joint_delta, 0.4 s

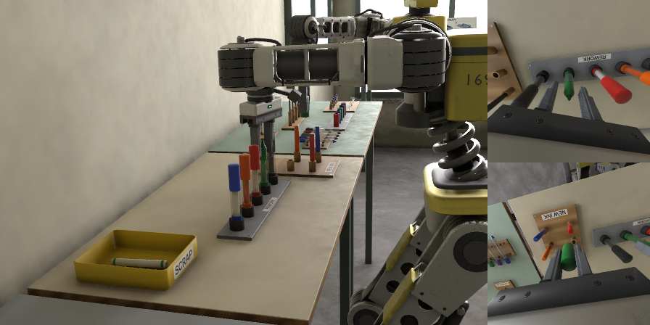R joints 97 72 -89 132 -83 94 -118, 318 -260 182, 0 0 -100, 3 100 0, 23. L joints 89 4 -95 90 -91 86 -115, 388 -62 118, 0 0 -100, 37 93 0, 40. Torso joints 380. Base. Camera 73 1201 464, 27 -92 -28, -96 -26 -5

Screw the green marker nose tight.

R500500500500500500500477 L521503518504520520499500 B500500500
